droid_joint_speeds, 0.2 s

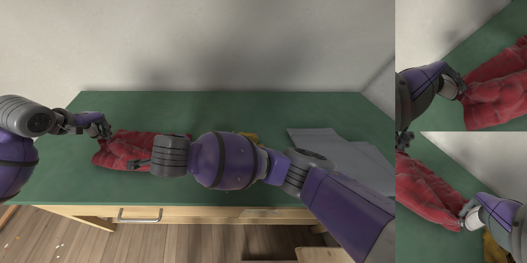R joints 77 12 -78 117 18 -106 82, 414 66 177, 0 0 -100, 100 2 0, 0, tips 13 50 120, 22 57 125, 4 54 124, -12 50 121. L joints 35 50 -1 119 45 -81 19, 479 315 211, 0 0 -100, -100 8 0, 0, tips 15 -53 119, 24 -53 124, 5 -58 125, -13 -53 122. Torso joints 433. Base. Head 0 49. Camera 164 0 605, 66 0 -75, 0 -100 0

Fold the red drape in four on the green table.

[0.01, 0.02, 0.02, -0.10, 0.00, 0.10, -0.05, 1.00, 0.000, 0.000, 0.000, 0.000, 0.000, 0.000, 0.000, 0.000, 0.000, 0.000, 0.000, 0.000, 0.21, -0.12, -0.22, -0.29, -0.11, 0.11, -0.10, 1.00, 0.000, 0.000, 0.000, 0.000, 0.000, 0.000, 0.000, 0.000, 0.000, 0.000, 0.000, 0.000, 0.000, 0.000, 0.000, 0.00, 0.00, 0.00]
